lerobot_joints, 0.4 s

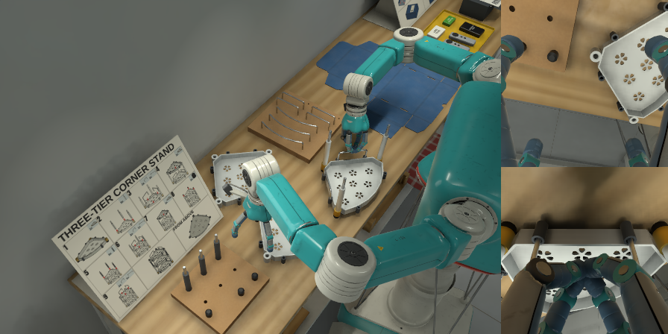R joints 67 46 -63 115 92 -81 -89, 358 -96 78, -18 27 -95, -96 18 23, 0, tips 0 -5 121, 7 0 122, 0 7 122, -7 0 122. L joints 97 77 -88 98 -74 85 -6, 475 357 193, -1 1 -100, 71 -70 -1, 120, tips 0 66 123, 67 0 123, 0 -67 123, -66 0 123. Torso joints 400. Camera 202 988 1268, 27 -57 -77, -90 -43 0
{"right_j1.pos": 67.2, "right_j2.pos": 46.1, "right_j3.pos": -62.6, "right_j4.pos": 115.0, "right_j5.pos": 91.6, "right_j6.pos": -81.2, "right_j7.pos": -88.9, "right_grip.pos": 0, "right_thumb_x.pos": 0.0, "right_thumb_y.pos": -5.4, "right_thumb_z.pos": 121.1, "right_index_x.pos": 6.5, "right_index_y.pos": 0.0, "right_index_z.pos": 121.7, "right_middle_x.pos": 0.0, "right_middle_y.pos": 6.7, "right_middle_z.pos": 121.6, "right_ring_x.pos": -6.8, "right_ring_y.pos": 0.0, "right_ring_z.pos": 121.6, "left_j1.pos": 96.5, "left_j2.pos": 77.1, "left_j3.pos": -88.2, "left_j4.pos": 97.8, "left_j5.pos": -73.9, "left_j6.pos": 84.9, "left_j7.pos": -6.0, "left_grip.pos": 95, "left_thumb_x.pos": 0.0, "left_thumb_y.pos": 66.4, "left_thumb_z.pos": 123.0, "left_index_x.pos": 66.8, "left_index_y.pos": 0.0, "left_index_z.pos": 123.2, "left_middle_x.pos": 0.0, "left_middle_y.pos": -67.1, "left_middle_z.pos": 123.2, "left_ring_x.pos": -66.2, "left_ring_y.pos": 0.0, "left_ring_z.pos": 123.2, "t1.pos": 400.3}

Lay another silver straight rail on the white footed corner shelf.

{"right_j1.pos": 67.7, "right_j2.pos": 46.4, "right_j3.pos": -62.2, "right_j4.pos": 115.2, "right_j5.pos": 92.3, "right_j6.pos": -81.6, "right_j7.pos": -88.5, "right_grip.pos": 19, "right_thumb_x.pos": 0.0, "right_thumb_y.pos": -20.0, "right_thumb_z.pos": 123.6, "right_index_x.pos": 19.9, "right_index_y.pos": 0.0, "right_index_z.pos": 123.4, "right_middle_x.pos": 0.0, "right_middle_y.pos": 19.9, "right_middle_z.pos": 123.4, "right_ring_x.pos": -19.9, "right_ring_y.pos": 0.0, "right_ring_z.pos": 123.3, "left_j1.pos": 96.5, "left_j2.pos": 77.1, "left_j3.pos": -88.2, "left_j4.pos": 97.8, "left_j5.pos": -73.8, "left_j6.pos": 85.0, "left_j7.pos": -6.0, "left_grip.pos": 95, "left_thumb_x.pos": 0.0, "left_thumb_y.pos": 66.2, "left_thumb_z.pos": 123.0, "left_index_x.pos": 67.1, "left_index_y.pos": 0.0, "left_index_z.pos": 123.1, "left_middle_x.pos": 0.0, "left_middle_y.pos": -67.2, "left_middle_z.pos": 122.8, "left_ring_x.pos": -66.5, "left_ring_y.pos": 0.0, "left_ring_z.pos": 123.1, "t1.pos": 400.3}
